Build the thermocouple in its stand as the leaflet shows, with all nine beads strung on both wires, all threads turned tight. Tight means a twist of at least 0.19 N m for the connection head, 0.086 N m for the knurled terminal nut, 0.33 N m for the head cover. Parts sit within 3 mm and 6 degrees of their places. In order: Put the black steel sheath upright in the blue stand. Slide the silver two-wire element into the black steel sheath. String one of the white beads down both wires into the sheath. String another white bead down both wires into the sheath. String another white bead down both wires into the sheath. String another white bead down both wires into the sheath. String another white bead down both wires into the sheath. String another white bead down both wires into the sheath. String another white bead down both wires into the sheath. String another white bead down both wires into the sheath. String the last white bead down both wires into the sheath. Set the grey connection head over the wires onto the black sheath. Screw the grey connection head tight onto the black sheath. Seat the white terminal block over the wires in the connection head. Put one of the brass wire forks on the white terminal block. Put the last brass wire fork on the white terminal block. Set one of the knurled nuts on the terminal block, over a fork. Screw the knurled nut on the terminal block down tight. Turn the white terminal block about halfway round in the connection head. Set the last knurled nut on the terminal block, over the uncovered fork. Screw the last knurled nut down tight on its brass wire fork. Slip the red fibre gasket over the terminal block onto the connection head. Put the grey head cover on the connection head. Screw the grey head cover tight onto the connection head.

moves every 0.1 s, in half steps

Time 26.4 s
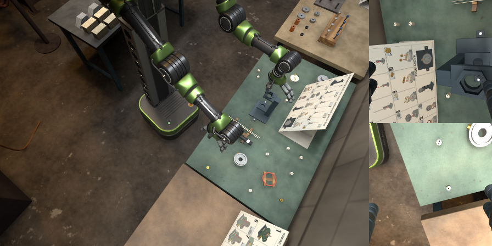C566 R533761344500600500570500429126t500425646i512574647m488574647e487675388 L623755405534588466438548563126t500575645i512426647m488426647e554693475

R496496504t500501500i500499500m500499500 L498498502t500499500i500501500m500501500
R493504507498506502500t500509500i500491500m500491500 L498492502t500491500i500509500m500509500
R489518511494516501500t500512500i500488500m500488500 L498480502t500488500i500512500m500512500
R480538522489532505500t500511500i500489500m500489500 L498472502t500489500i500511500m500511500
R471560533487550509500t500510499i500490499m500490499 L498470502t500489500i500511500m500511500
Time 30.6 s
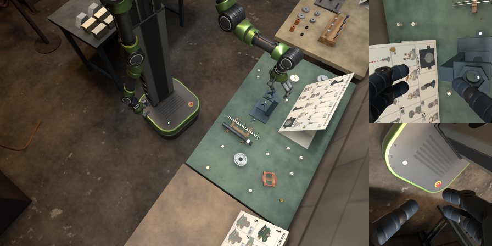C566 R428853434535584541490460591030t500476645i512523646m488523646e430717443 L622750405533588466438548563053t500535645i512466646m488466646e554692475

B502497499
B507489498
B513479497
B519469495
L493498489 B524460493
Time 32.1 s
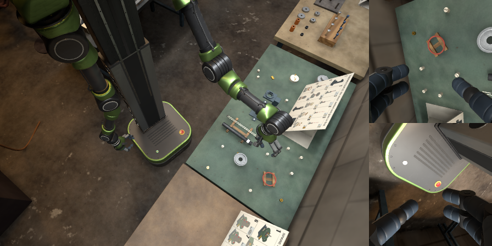C566 R404853370538584539496460591030t500476645i512523646m488523646e408717380 L596750327531588464443548567053t500535645i512466646m488466646e534693403

hold
hold
hold
hold
hold
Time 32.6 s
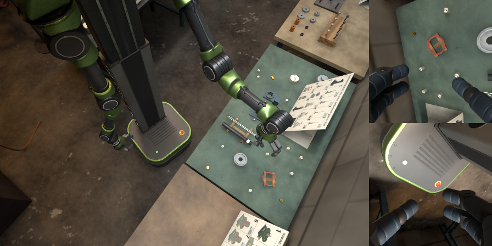C566 R404852371538584538496460592030t500476645i512523646m488523646e408717379 L597750328531588463443548567053t500535645i512466646m488466646e533693402

hold
hold
hold
hold
hold
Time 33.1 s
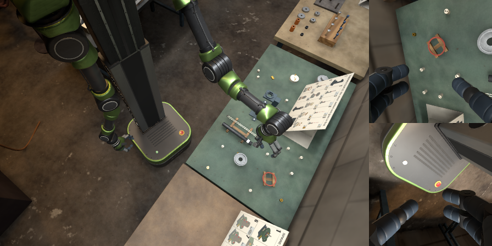C566 R404853370538584538496460592030t500476645i512523646m488523646e407717379 L596750327531588464443548567053t500535645i512466646m488466646e533693402

hold
hold
hold
L497508514502510502500
L497518530506522505500
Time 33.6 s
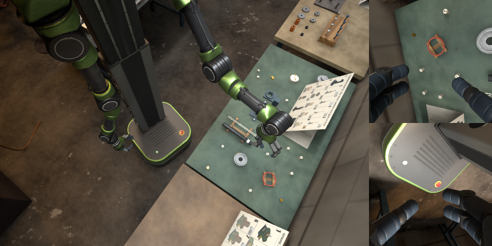C566 R404853370538584538496460592030t500476645i512523646m488523646e408717379 L596751328529588463445547569053t500535645i512466646m488466646e533693402

L497532552514548505500
L495544568520572506500
L494552578531594509500
L494554580541608512500
L492554580548616507500
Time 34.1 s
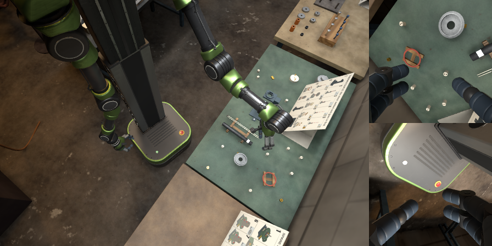C566 R404853370538584538496460592030t500476645i512523646m488523646e408717379 L595761342504596471492529595053t500536645i512466646m488466646e535693404

L490556581546618498500
L486556581543610492500
L486552577535596487500
L488542565525572488500
L491532549517548490500
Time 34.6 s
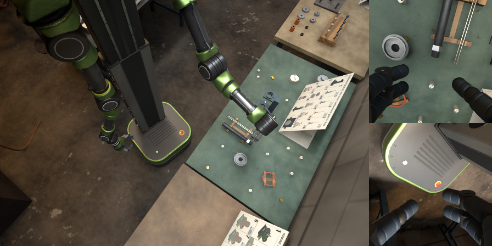C566 R404853370538584538496460592030t500476645i512523646m488523646e408717379 L593772358498600497557503582053t500536645i512466646m488466646e529699408

L495520530
hold
hold
L498500502500502500500
L498498502
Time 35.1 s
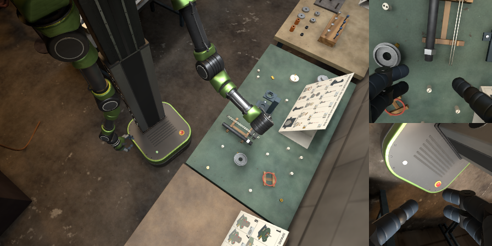C566 R404853370538584538496460592030t500476645i512523646m488523646e408717379 L593774360500600500563500578053t500536645i512466646m488466646e526701411

hold
hold
R500502502e500504500 L500502502
R500512502e500514500 L500512502e502512498
R500528500e500528500 L500526502e500528498
R498546500e492542495 L498544502e500542498
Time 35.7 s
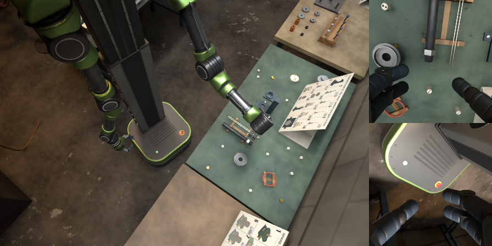C566 R404854370538584538496460592030t500476645i512523646m488523646e407719378 L593776360500600500563500577053t500536645i512466646m488466646e526703411

R498560500e473550485 L498558502e502550498
R498566502e460552478 L498564502e502552496
R498562502e473554485 L498560500e502552496
R500556502e492554495 L500554500e502552498
R500552500e504554502 L500550500e500552498
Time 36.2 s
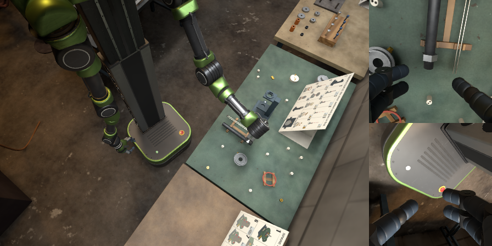C566 R404867370538584538496460592030t500476645i512523646m488523646e402730376 L593788360500600500563500577053t500536645i512466646m488466646e526714410

R500554500e494552497 L500552502e500552498
R500552502e500554500 L500552502e500554500
R498552502e504554502 L498550502e500554500
R500554502e502554500 L498552502e500554500
R500552500e508556503 L498550502e500554500
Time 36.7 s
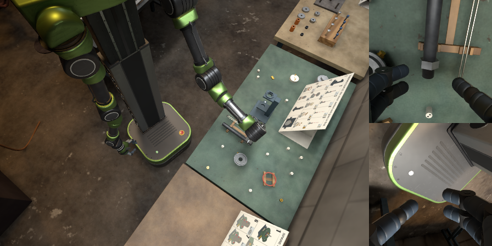C566 R404877370538584538496460592030t500476645i512523646m488523646e402741376 L593798360500600500563500577053t500536645i512466646m488466646e526725410

R500546500e529556515 L500544502e500554500
R500530502e540546522 L500530502e500546500
Re530528517
R500504502
hold
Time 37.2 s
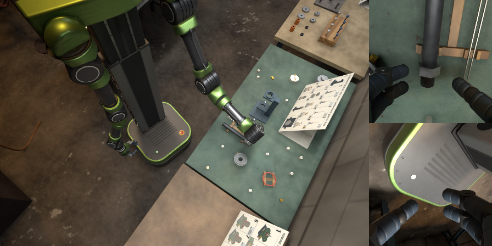C566 R404884370538584538496460592030t500476645i512523646m488523646e408749379 L593805360500600500563500577053t500536645i512466646m488466646e526733411

hold
L496512498
L494526495
L494538495
L496542498500500498500
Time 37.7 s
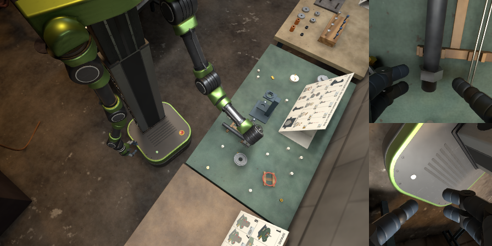C566 R404884370538584538496460592030t500476645i512523646m488523646e408749379 L592809360500600500563500577053t500536645i512466646m488466646e527732410

L498542500
L498536502
L498524502
hold
hold
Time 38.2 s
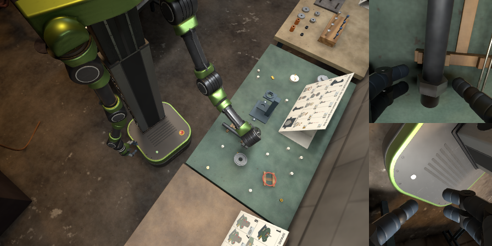C566 R404884370538584538496460592030t500476645i512523646m488523646e408749379 L592815360501600500563499578053t500536645i512466646m488466646e528731408

Lt500496500i500504500m500504500
Li500505500m500505500
Lt500495500
Lt500496500i500505500m500505500
L500498502t500496500i500505500m500505500
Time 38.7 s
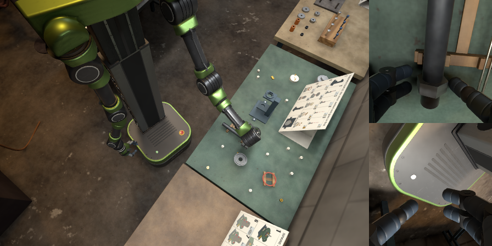C566 R404884370538584538496460592030t500476645i512523646m488523646e408749379 L592816360501600500563499577043t500531645i512470646m488470646e528731408

Lt500496500i500505500m500505500
Lt500496500i500505500m500505500
Lt500496500i500505500m500505500
Lt500496500i500505500m500505500
Lt500496500i500505500m500505500
